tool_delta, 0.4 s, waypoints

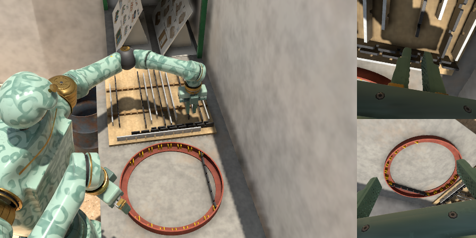R -158 864 502, 14 96 24, -80 -3 60, 110. L 88 1085 1052, 0 100 -2, 98 0 18, 17. Base. Camera 1176, 2 74 68, 100 -3 0

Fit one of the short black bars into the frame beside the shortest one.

R500500500 L668497505500502500500 B500500500
